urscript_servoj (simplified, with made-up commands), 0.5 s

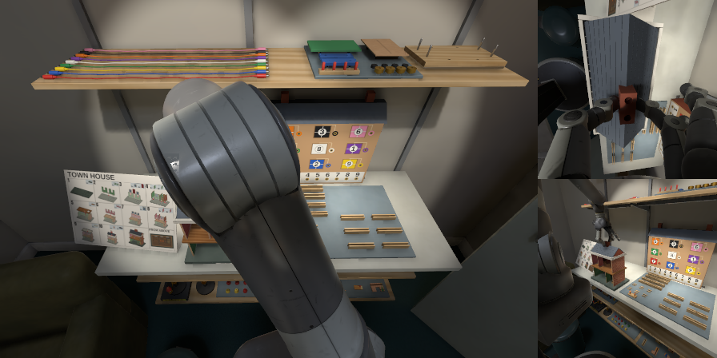R joints -51 22 -43 103 -3 63 4, 589 127 322, 14 -4 -99, 95 -29 14, 17, tips 0 -23 175, 30 94 176, 0 17 177, -30 105 172. Torso joints 777. Base. Camera 18 132 890, 68 -21 -70, -30 -96 0
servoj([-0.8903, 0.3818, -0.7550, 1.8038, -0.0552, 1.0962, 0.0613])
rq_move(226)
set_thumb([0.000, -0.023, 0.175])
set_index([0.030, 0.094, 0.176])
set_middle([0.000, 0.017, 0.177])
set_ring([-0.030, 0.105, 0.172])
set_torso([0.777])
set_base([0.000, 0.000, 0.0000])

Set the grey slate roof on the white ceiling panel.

servoj([-0.9121, 0.3700, -0.7609, 1.8338, -0.0569, 1.0524, 0.0938])
rq_move(251)
set_thumb([0.000, 0.000, 0.166])
set_index([0.030, 0.095, 0.176])
set_middle([0.000, -0.016, 0.160])
set_ring([-0.030, 0.104, 0.172])
set_base([0.000, 0.000, -0.0004])
